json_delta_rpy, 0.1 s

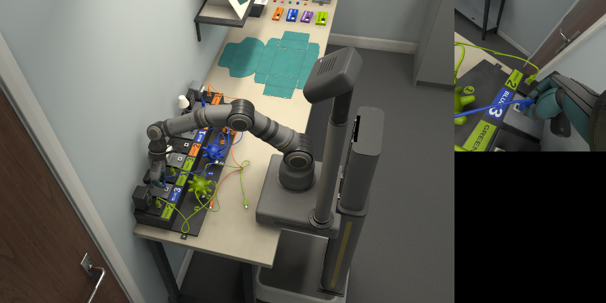R 530 174 128, -13 -10 -99, 19 97 -13, 1, tips 6 29 104, 14 47 105, 6 38 53. Base. Camera -63 1037 1491, 23 -60 -77, -96 -28 -7

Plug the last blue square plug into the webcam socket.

{"arm": {"position": {"x": -0.1, "y": -0.2, "z": 3.3}, "grip": 0.00, "thumb": {"thumb_x": 0.4, "thumb_y": -1.4, "thumb_z": 0.8}}}
